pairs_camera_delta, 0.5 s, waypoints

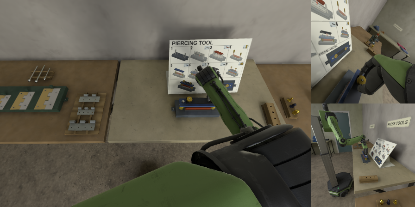R 305 -26 762, -2 51 86, 100 -4 4, 23, tips 13 25 125, 24 63 125, 6 65 125, -10 43 56. Base. Camera 762, 0 -51 -86

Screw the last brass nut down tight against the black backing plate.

position x=+0 y=+1 z=+0 rotation rx=-0.1 ry=+0.0 rz=-0.1 grip=+14 thumb thumb_x=+2 thumb_y=-5 thumb_z=+0 index index_x=+0 index_y=+10 index_z=+0 middle middle_x=+0 middle_y=+8 middle_z=+0 ring ring_x=+0 ring_y=-2 ring_z=+8 | base forward=+0 left=+0 turn_left=+0.0
